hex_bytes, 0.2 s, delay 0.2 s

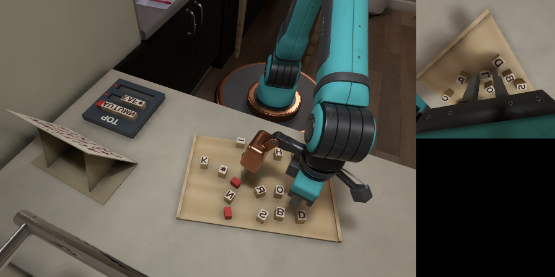R 208 540 261, 0 100 0, -53 1 -85, 29. Camera 1363, 1 79 61, 100 -2 0

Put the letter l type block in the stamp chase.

7FF7FD8087E07F87E2FFF
